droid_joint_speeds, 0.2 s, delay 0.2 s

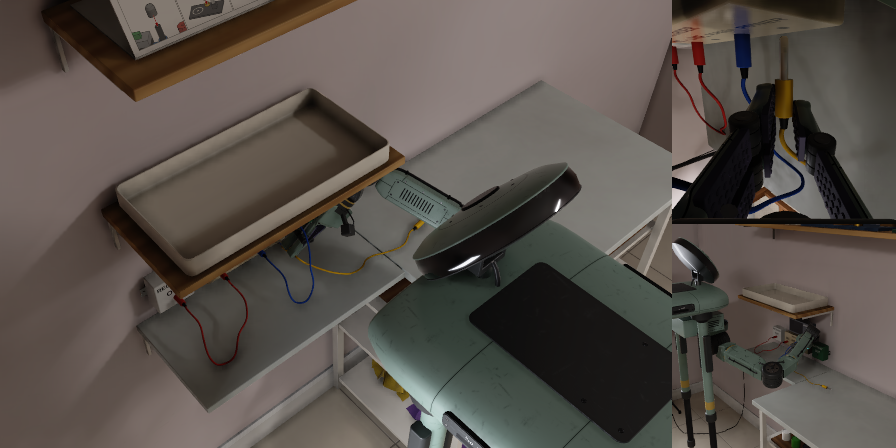R joints 79 76 -75 106 115 -77 30, 707 -63 82, 20 70 -68, -1 -69 -72, 13. Torso joints 605. Base. Camera -290 664 1412, 53 -45 -71, -65 -76 0

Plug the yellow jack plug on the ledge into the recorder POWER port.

[-0.10, -0.01, 0.02, -0.12, -0.06, 0.02, -0.11, 1.00, 0.000, 0.000, 0.000, 0.00]
